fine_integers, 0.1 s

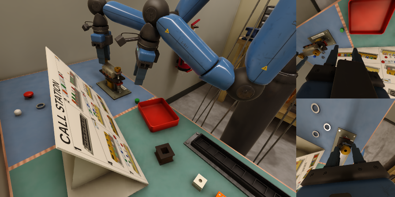R 616 -124 137, 0 0 -100, -27 -96 0, 38. L 440 72 159, 22 -9 -97, -16 98 -12, 45. Base. Camera 404 579 440, -1 -80 -60, -100 -2 5
61618,-12361,13705,-31122,4240,5,3847,43966,7242,15855,-2568,29135,-1577,4541,0,0,0

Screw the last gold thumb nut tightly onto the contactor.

61647,-12359,13776,-31385,1225,10,47,43966,7229,15830,-2568,29134,-1578,4540,-5,-5,1
